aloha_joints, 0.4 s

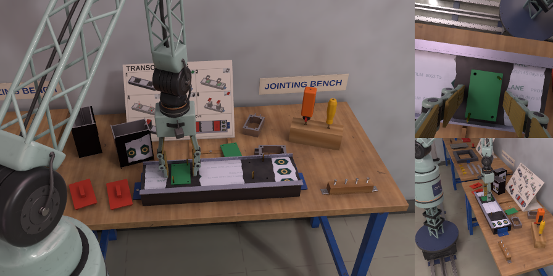R joints -14 46 132 0 2 -29, 572 131 85, 0 0 -100, -68 73 0, 81. Torso joints 229. Base. Camera -130 -600 993, 60 52 -61, 64 -77 -3
[-0.236, 0.809, 2.305, -0.006, 0.030, -0.507, 0.46, 0.229, 0.000, 0.000, 0.000]

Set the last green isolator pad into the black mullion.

[-0.236, 0.783, 2.308, -0.006, 0.053, -0.508, 0.47, 0.229, 0.000, 0.000, 0.000]
